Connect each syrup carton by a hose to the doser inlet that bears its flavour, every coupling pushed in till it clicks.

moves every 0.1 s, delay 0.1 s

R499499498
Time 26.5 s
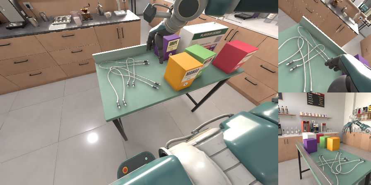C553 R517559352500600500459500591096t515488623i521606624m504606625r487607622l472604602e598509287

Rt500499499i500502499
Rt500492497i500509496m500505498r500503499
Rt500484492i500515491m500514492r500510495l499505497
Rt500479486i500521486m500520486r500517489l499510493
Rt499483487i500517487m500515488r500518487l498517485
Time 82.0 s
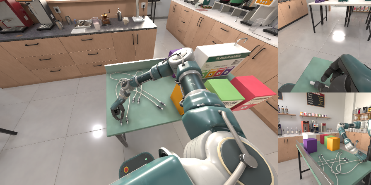C553 R469648311521579443404505471004t515533623i516561625m506543574r490540566l479539559e546562336

R500506498
Ri500501500
R500501499
hold
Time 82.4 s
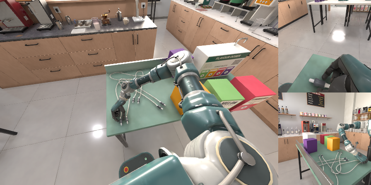C553 R469652311521580443404505472011t515528625i515565625m506544575r490540566l478539560e545565336

hold
R500502499
R500503499
Ri499501501
hold
Ri499502501
hold
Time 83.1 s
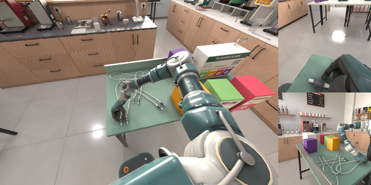C553 R469652311521580443404505472011t515528625i516564625m506543575r490540566l478539560e545565336

Rt500502500i499500500
hold
Rt500504500i499498500
Rt500506500i500495500
Rt500506500
Rt500506500i500494500
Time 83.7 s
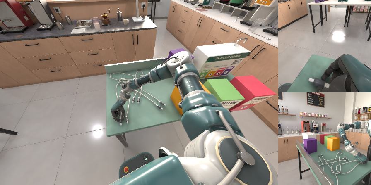C553 R468652311521580443404505472005t515533625i516562626m506543575r490540566l478539560e545565336

Rt500502499i500497499
Rt501507497i501492497m500500499r500500499l501500499
Rt501513495i502486495m500500497r500500497l501500497
Rt501517494i502484494
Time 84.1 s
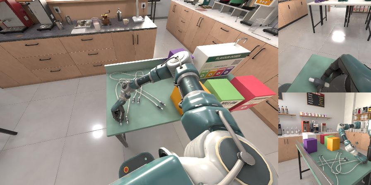C553 R469652311521580443404505472003t515534624i516560625m506544574r490540566l479539559e545565336

Rm500500497r500500497
Rm500500497r500500497l501501497
Rt502515495m500500497
Rm500500497r500500497
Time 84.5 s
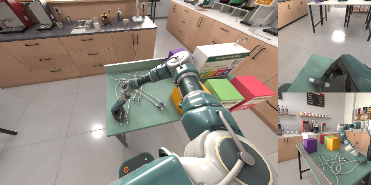C553 R469652311521580443404505472002t515535624i516559625m506544570r490540562l479539556e545565336

Rm500500497r500500497l500500498
R501501499t502519493i503482493m500500497l500500498
R500496499t504528488i505473488m500500497r500501498
R500490499t504530487i506472487m500500497r500501498l500501498
R504483504501497500500t504526489i505475489m500500497
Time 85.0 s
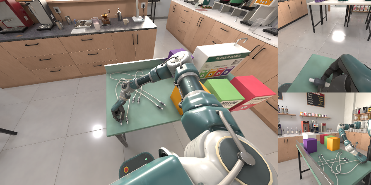C553 R469651311521580443404505472001t515535624i516559625m507544566r490540559l479540553e545565336

R511481512501494501500t503518493i503483493r499501498
R520484524500490502500t502513496i502487496m500501498l500501499
R528489535499486502500r499501499
R534494542499483503500t502515495i502485495r500502499
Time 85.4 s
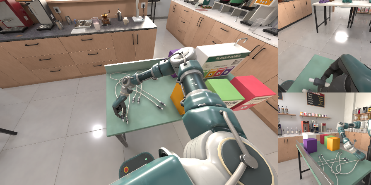C553 R473645317524580446407504464002t515535624i516559625m507544563r490541557l479541551e548561336

R538496544499481502500t502519493i503482493
R541497542501480501500t503522491i504479491
R543496538503479500500t504525490i505477489
R547496533505478498500t504527488i505474487
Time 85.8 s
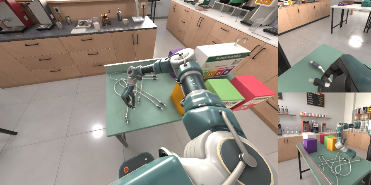C553 R489643335535581453419501442002t514535624i516559625m507545563r490543556l478541551e547562335

R550495531507477497500t505530487i506472486
R552495529508476497500t505530486e502487500
R552494529509476498500
R552494528509476498500
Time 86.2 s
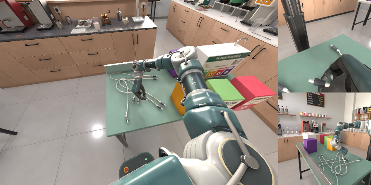C553 R510641349549583473441508420001t514535624i516558625m507545563r490543556l478541551e548559335

R552495528509477499500e521495497
R553495529509477500500
R554495529509476500500
R553493529509476501500e529495492
